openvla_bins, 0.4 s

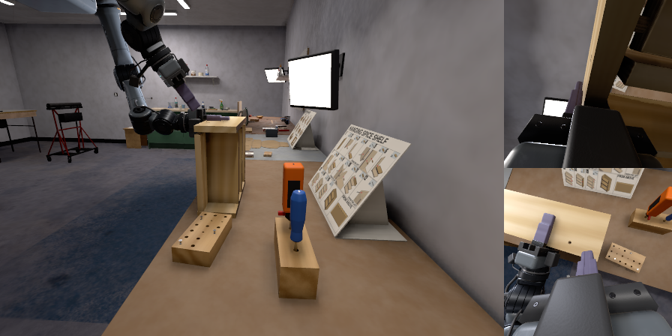R -164 -177 692, 51 73 44, 39 26 -88, 0. L -88 -150 831, 100 3 -5, -2 96 29, 22. Base. Camera 1227, 2 -96 -28

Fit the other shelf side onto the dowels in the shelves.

128 128 128 128 128 128 1 128 135 130 128 128 128 0 128 128 128
